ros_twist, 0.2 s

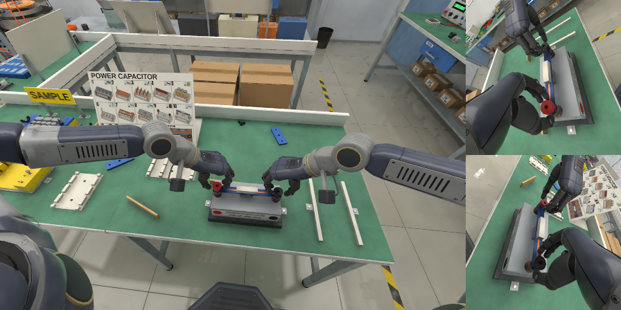R 413 -94 139, 0 0 -100, 28 96 -1, 32, tips 15 23 124, 24 70 126, 6 70 125, -10 40 65, -22 39 59. L 412 91 137, 0 1 -100, -34 94 1, 32, tips 16 -23 124, 23 -70 126, 6 -71 126, -10 -39 64, -22 -39 59. Base. Head 6 50. Camera 110 9 649, 64 7 -77, 11 -99 0

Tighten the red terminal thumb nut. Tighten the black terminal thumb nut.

right_twist: {linear: {x: -0.001, y: 0.001, z: 0.001}, angular: {x: 0.01, y: 0.00, z: 0.97}}
right_gripper: {position: 0.032}
right_thumb: {thumb_x: 0.000, thumb_y: 0.000, thumb_z: 0.000}
right_index: {index_x: 0.000, index_y: 0.000, index_z: 0.000}
right_middle: {middle_x: 0.000, middle_y: 0.000, middle_z: 0.000}
right_ring: {ring_x: 0.000, ring_y: 0.000, ring_z: 0.006}
right_little: {little_x: 0.000, little_y: 0.000, little_z: 0.000}
left_twist: {linear: {x: -0.003, y: 0.000, z: 0.001}, angular: {x: 0.01, y: 0.03, z: 0.97}}
left_gripper: {position: 0.032}
left_thumb: {thumb_x: 0.000, thumb_y: 0.000, thumb_z: 0.000}
left_index: {index_x: 0.000, index_y: 0.000, index_z: 0.000}
left_middle: {middle_x: 0.000, middle_y: 0.000, middle_z: 0.000}
left_ring: {ring_x: 0.001, ring_y: -0.003, ring_z: 0.005}
left_little: {little_x: 0.000, little_y: 0.000, little_z: 0.000}
cmd_vel: {linear: {x: 0.000, y: 0.000}, angular: {z: 0.00}}
head: {pan: 0.00, tilt: 0.00}
